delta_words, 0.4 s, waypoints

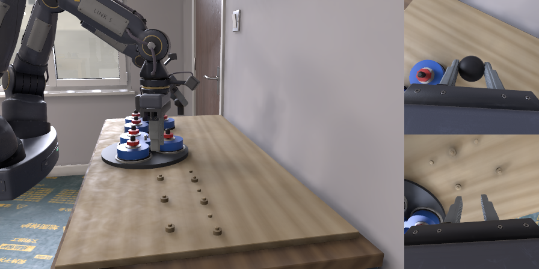R -105 231 756, 0 100 0, -9 0 -100, 35. L -79 216 1239, 54 77 36, 56 0 -83, 46. Base. Camera 358, 0 27 96, 100 0 0

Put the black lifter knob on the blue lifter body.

R right 0 tipaway 0 L left 58 up 23 near 141 ccw 2 close 10
